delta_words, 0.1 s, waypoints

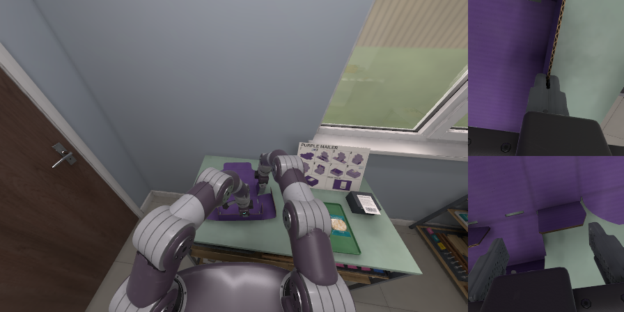R 159 773 570, -3 100 5, 0 -5 100, 94. L 61 801 398, 14 99 1, 2 0 -100, 2. Base. Camera 883, 0 69 73, 100 0 0

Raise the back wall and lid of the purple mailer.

R right 1 down 41 away 19 tipnear 3 tipright 2 L down 7 away 1 tipright 1 close 2 B500500500
